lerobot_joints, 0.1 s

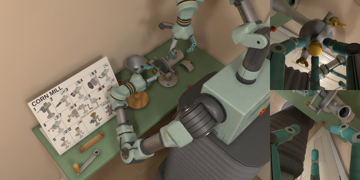R joints 118 24 -91 116 -97 107 -40, 370 -59 338, 0 0 -100, 13 -99 0, 68, tips 0 -42 146, 37 21 146, -36 21 147. L joints 24 26 -28 97 -87 74 -27, 450 7 159, -1 -100 -3, 90 -2 43, 38, tips 0 27 147, 24 -14 147, -24 -14 146. Torso joints 383. Base. Camera -194 713 1227, 46 -41 -79, -66 -75 0
{"right_j1.pos": 118.2, "right_j2.pos": 24.0, "right_j3.pos": -90.8, "right_j4.pos": 116.2, "right_j5.pos": -96.6, "right_j6.pos": 107.2, "right_j7.pos": -40.0, "right_grip.pos": 48, "right_thumb_x.pos": 0.0, "right_thumb_y.pos": -41.9, "right_thumb_z.pos": 146.5, "right_index_x.pos": 36.8, "right_index_y.pos": 21.3, "right_index_z.pos": 146.4, "right_middle_x.pos": -36.4, "right_middle_y.pos": 21.1, "right_middle_z.pos": 146.8, "left_j1.pos": 24.3, "left_j2.pos": 25.5, "left_j3.pos": -27.6, "left_j4.pos": 97.4, "left_j5.pos": -87.3, "left_j6.pos": 74.3, "left_j7.pos": -27.0, "left_grip.pos": 27, "left_thumb_x.pos": 0.0, "left_thumb_y.pos": 27.1, "left_thumb_z.pos": 146.9, "left_index_x.pos": 24.0, "left_index_y.pos": -13.5, "left_index_z.pos": 146.8, "left_middle_x.pos": -23.5, "left_middle_y.pos": -13.6, "left_middle_z.pos": 146.4, "t1.pos": 383.3, "forward.pos": 0.0, "left.pos": 0.0, "turn_left.pos": 0.0}

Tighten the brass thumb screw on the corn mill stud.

{"right_j1.pos": 118.3, "right_j2.pos": 24.0, "right_j3.pos": -90.8, "right_j4.pos": 116.1, "right_j5.pos": -96.6, "right_j6.pos": 107.2, "right_j7.pos": -40.1, "right_grip.pos": 48, "right_thumb_x.pos": 0.0, "right_thumb_y.pos": -42.2, "right_thumb_z.pos": 146.3, "right_index_x.pos": 36.5, "right_index_y.pos": 21.2, "right_index_z.pos": 146.3, "right_middle_x.pos": -36.2, "right_middle_y.pos": 20.9, "right_middle_z.pos": 146.1, "left_j1.pos": 24.4, "left_j2.pos": 25.8, "left_j3.pos": -28.0, "left_j4.pos": 97.4, "left_j5.pos": -86.5, "left_j6.pos": 73.7, "left_j7.pos": 6.0, "left_grip.pos": 27, "left_thumb_x.pos": 0.0, "left_thumb_y.pos": 27.0, "left_thumb_z.pos": 147.0, "left_index_x.pos": 23.2, "left_index_y.pos": -13.7, "left_index_z.pos": 146.6, "left_middle_x.pos": -22.9, "left_middle_y.pos": -13.2, "left_middle_z.pos": 146.4, "t1.pos": 382.9, "forward.pos": -0.1, "left.pos": 0.0, "turn_left.pos": 0.0}
